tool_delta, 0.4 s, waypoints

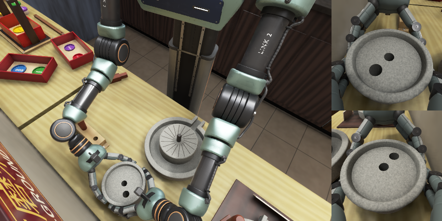R -136 663 186, 67 58 -46, -56 0 -83, 126, tips 0 -76 144, 12 69 147, -12 65 147. L -93 663 158, -66 58 47, 58 0 82, 126, tips 0 76 145, 12 -70 146, -12 -67 147. Base. Camera 1491, 3 81 58, 100 -4 0

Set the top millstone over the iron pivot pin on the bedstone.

R632503412506501496485t500542507i500466503m500468502 L633498412507501496487t500457507i500533504m500530503 B500500500
